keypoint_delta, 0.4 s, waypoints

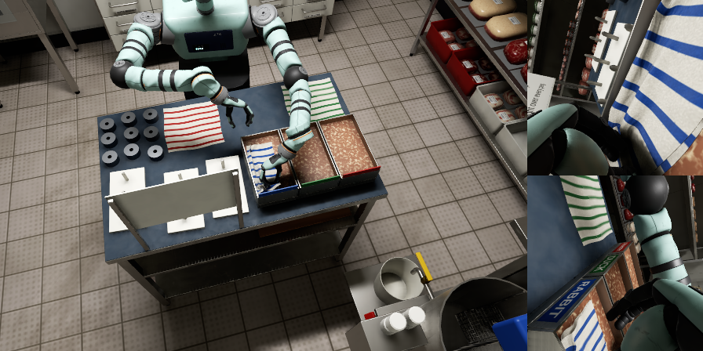R -78 1068 826, 13 88 -47, 97 -1 25, 36, tips 13 15 104, 18 63 106, 3 63 105. L 31 1152 642, 6 90 -42, 97 5 25, 16, tips 13 -25 104, 18 -53 105, 3 -54 105. Base. Camera 2075, 0 87 50, 100 0 0

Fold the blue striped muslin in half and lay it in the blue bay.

R500500500504500501495500499t500500500i500500500m500500500 L501500501504501501495501499t500500500i500500501m500500500
